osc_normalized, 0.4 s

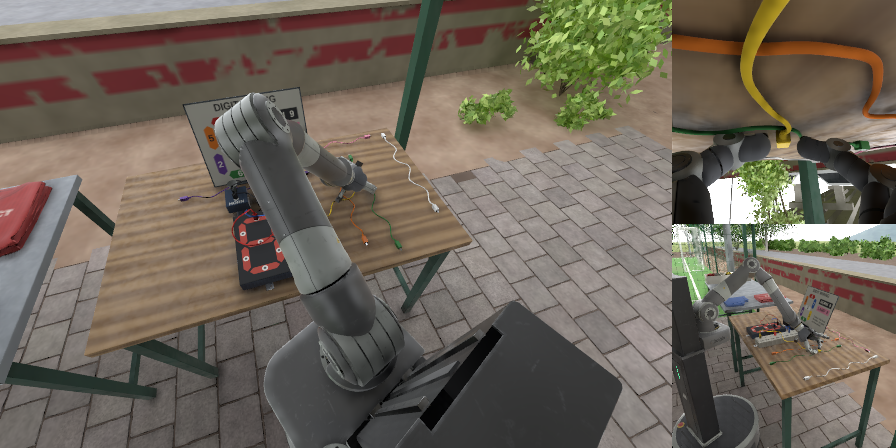R 524 -484 811, 20 -69 -70, 98 16 11, 24, tips 0 -25 158, 30 125 156, 0 23 160, -30 125 157. Base. Head -40 53. Camera -4 108 1559, 46 -39 -80, -65 -76 0

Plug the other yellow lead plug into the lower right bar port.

[0.003, -0.002, -0.010, 0.000, 0.000, 0.000, 0.79, 0.000, 0.025, -0.001, 0.000, 0.000, 0.000, 0.000, -0.031, 0.000, 0.000, 0.000, 0.000, 0.000, 0.000, 0.000, 0.000, 0.000]
